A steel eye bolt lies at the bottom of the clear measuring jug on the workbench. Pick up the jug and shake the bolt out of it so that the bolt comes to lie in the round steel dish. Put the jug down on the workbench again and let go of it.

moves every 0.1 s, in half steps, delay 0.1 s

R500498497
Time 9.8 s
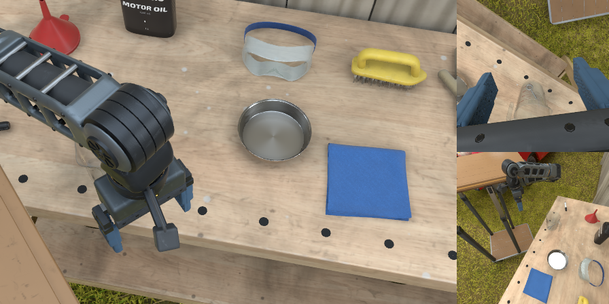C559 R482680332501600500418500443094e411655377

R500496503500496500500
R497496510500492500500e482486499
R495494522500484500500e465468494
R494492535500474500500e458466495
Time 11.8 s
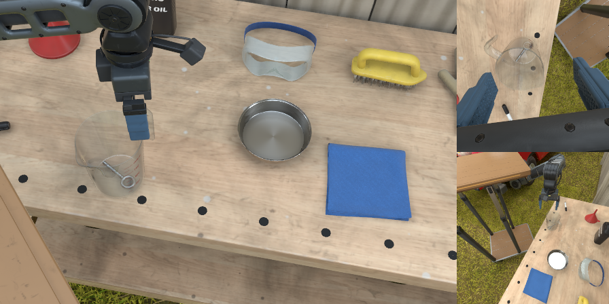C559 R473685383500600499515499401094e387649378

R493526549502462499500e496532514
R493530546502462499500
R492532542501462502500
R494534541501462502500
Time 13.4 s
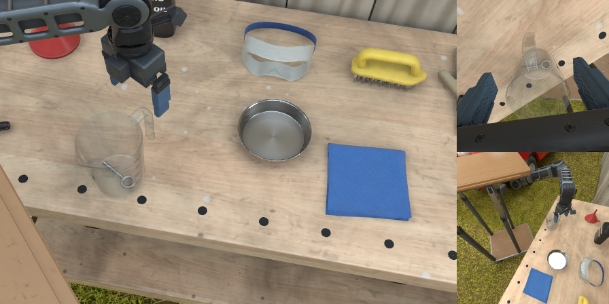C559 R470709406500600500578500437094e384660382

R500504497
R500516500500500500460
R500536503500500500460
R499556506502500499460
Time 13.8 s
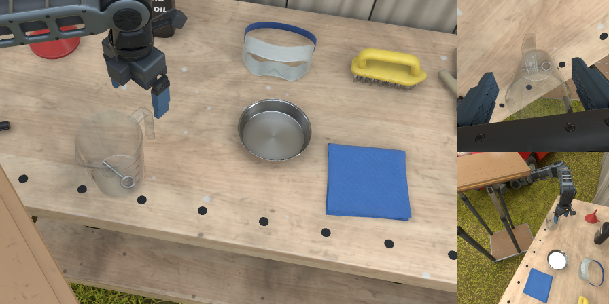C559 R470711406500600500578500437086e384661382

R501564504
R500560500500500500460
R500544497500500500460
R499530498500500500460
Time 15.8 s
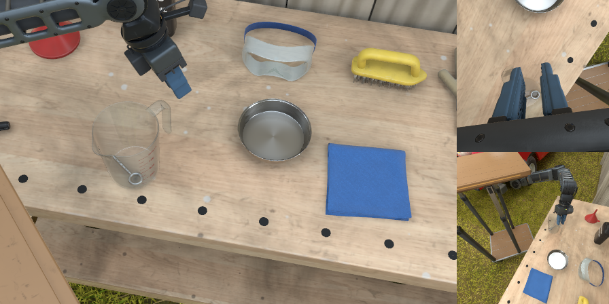C559 R489702406534594500549482415022e384667384

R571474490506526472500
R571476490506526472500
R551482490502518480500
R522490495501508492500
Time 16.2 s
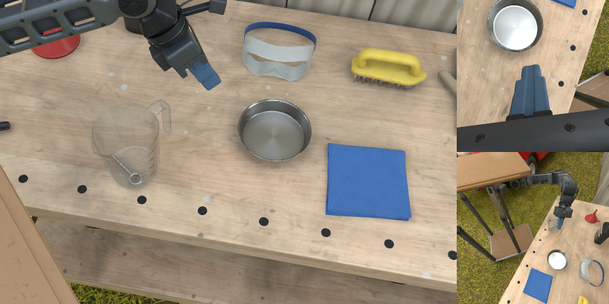C559 R503697405551586495528478407000e390673385

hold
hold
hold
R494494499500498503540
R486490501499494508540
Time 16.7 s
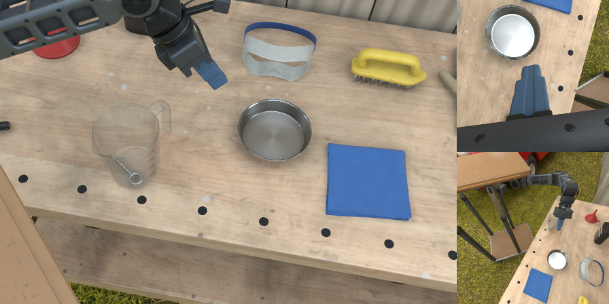C559 R505696405552585494526478406000e392674385

R474484505500488516540
R462480510499482521540
R450478511498480527540
R444482513498478530540
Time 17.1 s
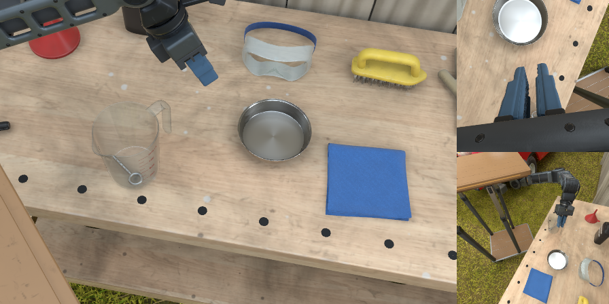C559 R498694407542591498538480410018e392669384

R444488513498476530540
R444500513496476531540
R447518511496476531540
R453534509498478530540
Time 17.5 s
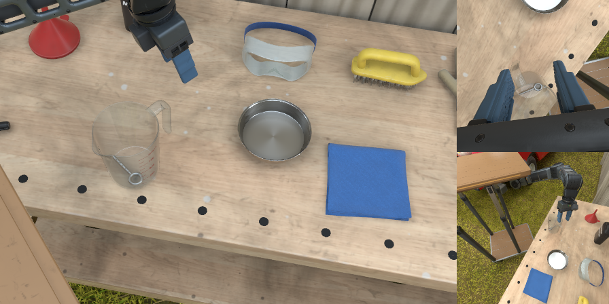C559 R487693410522598501556488418054e392660382

R462550507498480527535
R470556504499482524500
R480550500499486518500
R490534497499492511500
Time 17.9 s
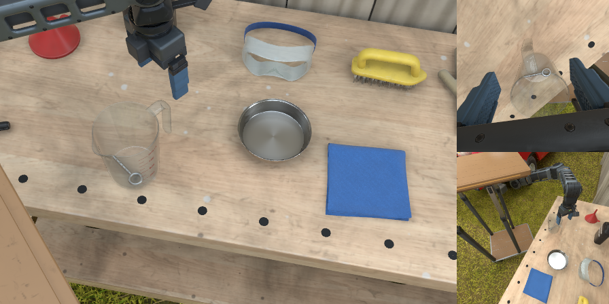C559 R479704411504600501568498427090e393660382

R496516498499496506500
hold
R500496497
hold
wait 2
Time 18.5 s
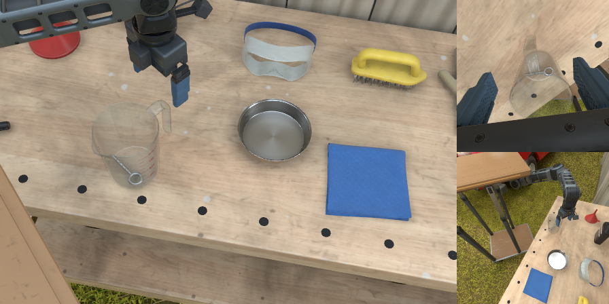C559 R478708411500600500570500429094e395661382

hold
R499494496
hold
R499494496
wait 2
R500510497500500500476
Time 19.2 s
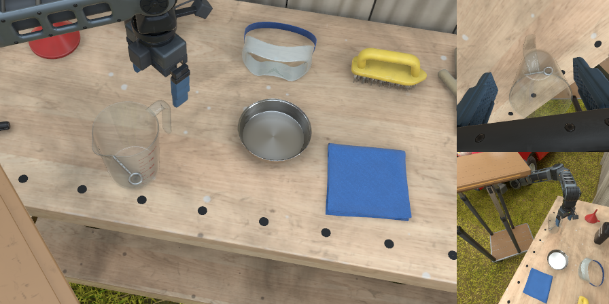C559 R478707411500600500570500429094e394661382

R499526498500500500460
R498550501500498500460
R498564501500496500460
R499566498
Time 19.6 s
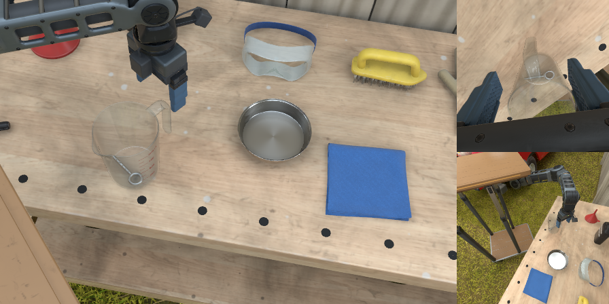C559 R478715412500600500571500430077e394664383

R499558498502500499460
R499542498502500499460
R499526498500500500460
R500510497500500500460
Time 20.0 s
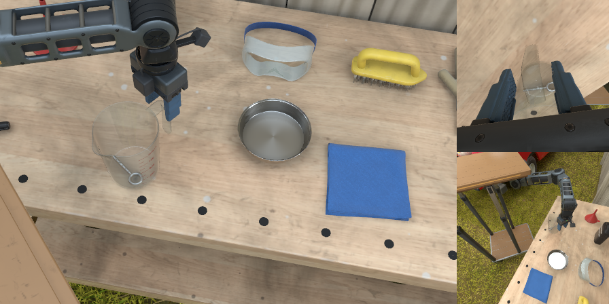C559 R478727412500600500572500430041e393670385

R500500497500500500464
hold
hold
R500480497
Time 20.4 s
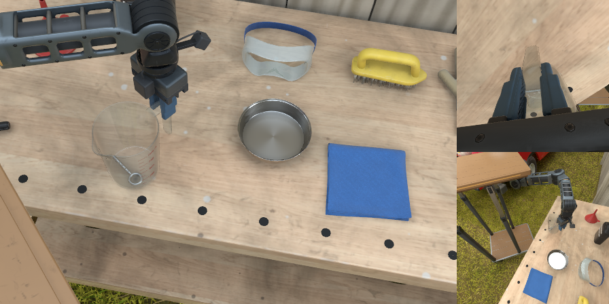C559 R478728412500600500572500430022e393671385

R503460498
R512438496501506494500
R521428494502514486500
R531426494501520479500
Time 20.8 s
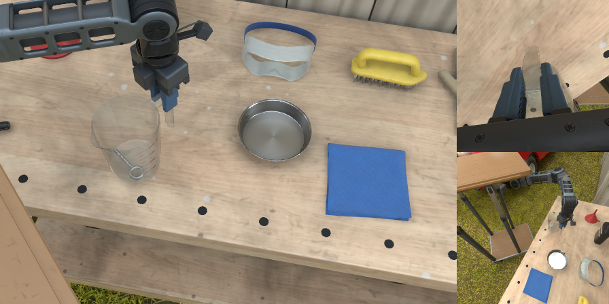C559 R480719412503600501570498428022e393668384

R539432492503524475500
R547440491503526472500
R551448490502526470500
R557454488501526472500
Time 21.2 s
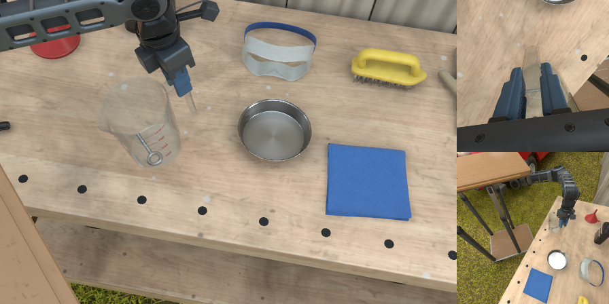C559 R488707411522598501555489417022e391666384

R563458486503526472500
R564464485503528472500
R566468486502528470500
R569472484502526470500
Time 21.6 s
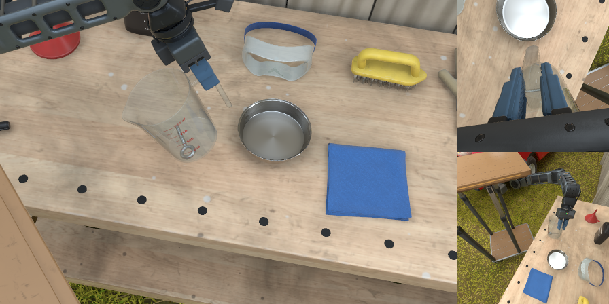C559 R501699409541591497534482408022e394669384

R572474481503526472500
R573478483503526472500
R573482483502526470500
R575484482502526470500
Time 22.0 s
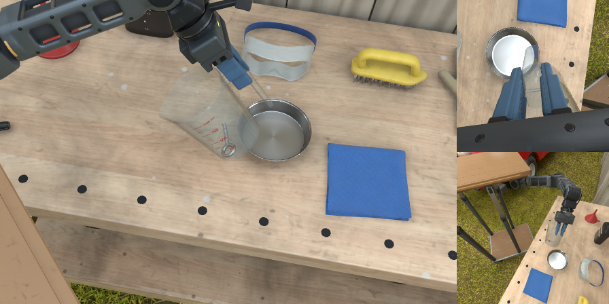C559 R517695406558581490512479403022e401675385

R575488482503526472500
R576490481503526472500
R575492482502526470500
R574494480502528470500
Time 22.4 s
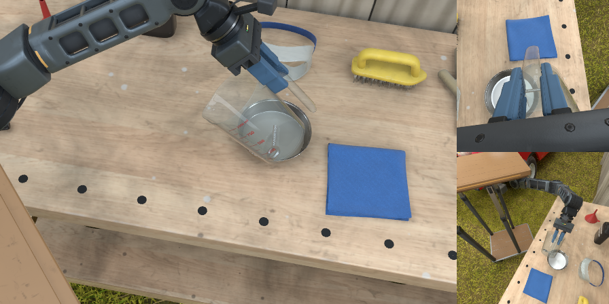C559 R532693403571568479489482402022e411683384

R572496481502526470500
R572496481502526470500
R569500481503526472500
R566502481503526472500
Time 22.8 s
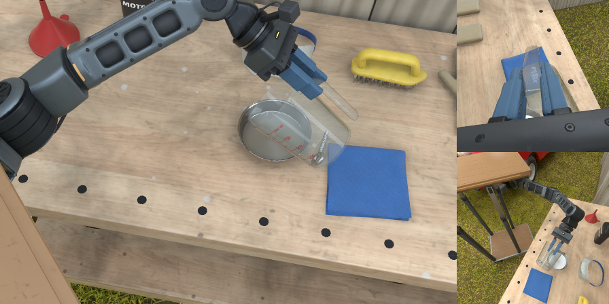C559 R548693400578552466467488406022e425690379

R562502482503524472500
R549500484504520476500
R534500488502516483500
R517498492501508492500
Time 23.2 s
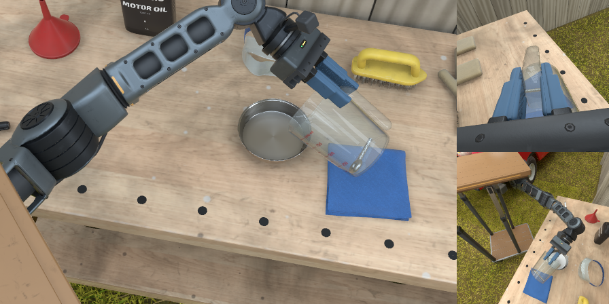C559 R559695398580539454451498413022e442691371

hold
R499496498
hold
R500496497500500497500
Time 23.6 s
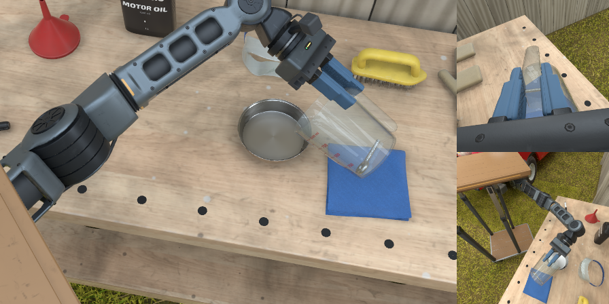C559 R561695397579538452449499414022e447689367

hold
hold
R493496501496500495500
R484500505493500491500
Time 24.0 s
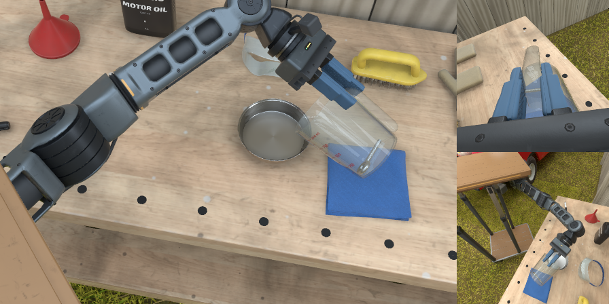C559 R561695397580537452449500414022e447689367

R471506515488500481500
R462508517486500476500
R455512523483500472500
R453512524482502471500
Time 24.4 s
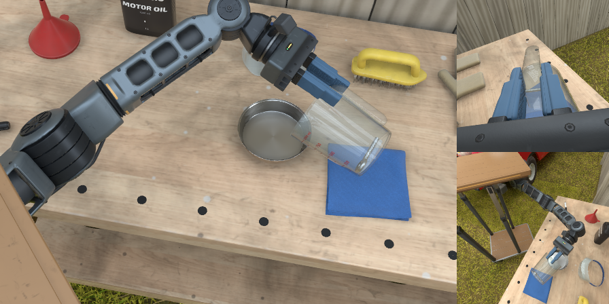C559 R555697401584522450449500414022e440699372

R453514527481502469500
R451512526481500469500
R451512526481500469500
R453512524482500471500
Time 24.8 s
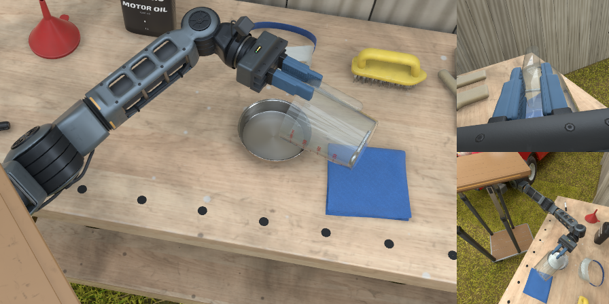C559 R545701407586497448448500414022e432713374

R459512522485500474500
R465508517487500477500
R473504514490500485500
R479502509495500491500
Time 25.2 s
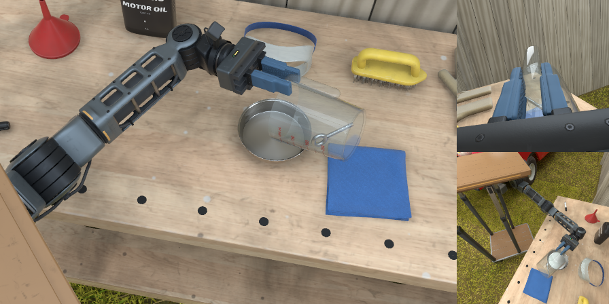C559 R537704411583477450448500414022e430721372

R496496498498500494500
R513492487498500494500
R501496494496500495500
R479500509496500495500
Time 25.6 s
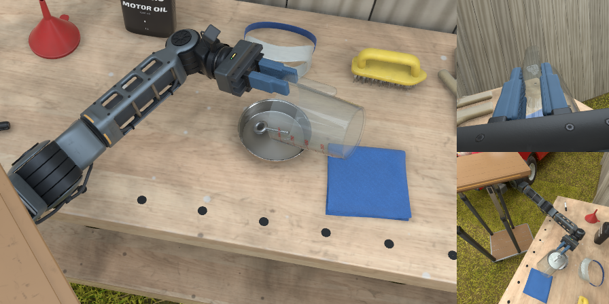C559 R537704412582472450448500414022e430723372

R487500506
R508494491499500496500
R500496497498500494500
R479502509496500495500
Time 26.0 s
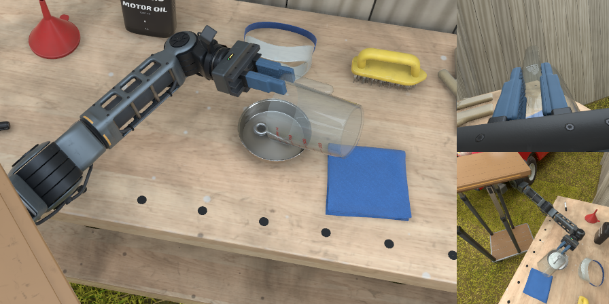C559 R535705412582470451448500414022e430723371

R488500504496500495500
R511494489496500495500
R516490485
R505494493
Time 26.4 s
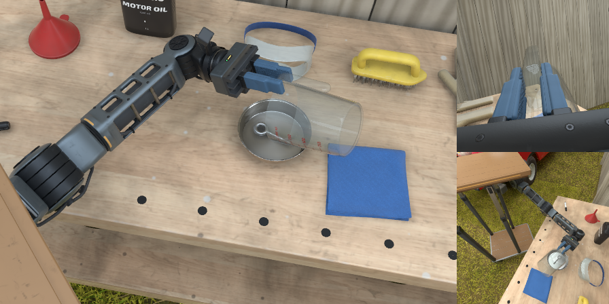C559 R535705413581466452448500414022e431724371

hold
hold
hold
hold
R512492493499498506500
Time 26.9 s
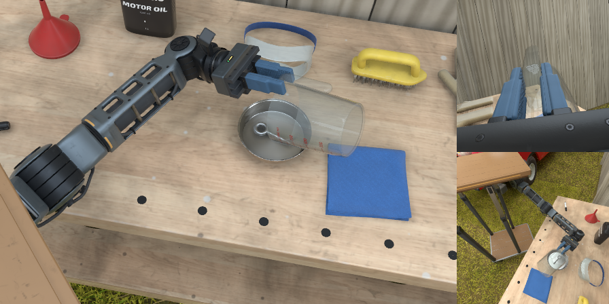C559 R535705413581466452449500414022e431724371

R528488491500494513500
R539482487497490522500
R541478488495488529500
R533476490495486532500
